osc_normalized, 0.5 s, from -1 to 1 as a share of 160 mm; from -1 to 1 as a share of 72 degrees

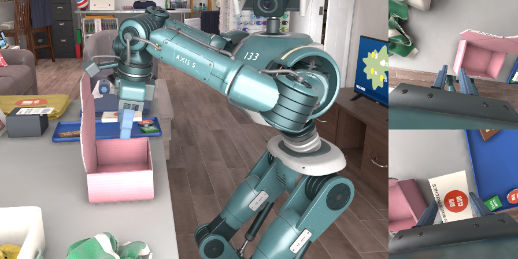R 447 -160 109, 10 -3 -99, -20 -98 1, 73. L 500 267 202, 14 -23 -96, -16 -96 21, 28. Base. Camera 625 1127 485, -29 -90 -32, -95 31 0

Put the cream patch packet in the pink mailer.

[0.115, 0.807, 0.053, 0.000, 0.003, 0.022, -0.28, 0.000, 0.000, 0.000, 0.000, 0.000, 0.000, 0.48, 0.000, 0.000, 0.000]
